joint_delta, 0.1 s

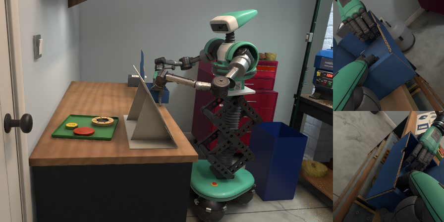R joints 55 49 -53 104 86 -66 -47, 480 -108 867, 13 0 -99, 6 100 1, 22, tips 16 35 122, 21 72 126, 4 72 126, -13 72 121, -27 88 110. L joints 57 39 -50 84 93 -75 -64, 519 119 846, 5 -6 -100, 6 100 -5, 96, tips 15 34 109, 21 -127 110, 4 -127 111, -12 -128 108, -30 -123 86. Torso joints 238. Base. Camera 854 1798 1303, -22 -93 -28, -98 20 8

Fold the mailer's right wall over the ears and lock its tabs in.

R501500501496501498498481t501515494i499483496m501489497r500497500l500501500 L494498493492491505493500t500500499i500500500m500499500r500500500l500500500 B500500500
